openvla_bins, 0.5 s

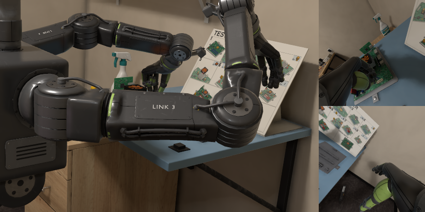R 225 -53 1149, -8 96 28, 79 -12 61, 96, tips 15 -12 123, 21 106 124, 4 106 125, -13 107 122, -28 104 102. L -11 -35 1546, -14 92 37, 59 37 -71, 0, tips 15 -41 124, 23 -54 125, 6 -53 126, -10 -43 56, -22 -42 51. Base. Camera 1253, 7 -96 -28

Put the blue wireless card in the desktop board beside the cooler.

128 128 128 128 128 128 255 128 128 128 128 128 128 128 128 128 128 128 128 128 128 128 129 130 129 124 132 128 0 128 128 128 128 128 128 128 128 128 128 128 128 128 128 128 128 128 128
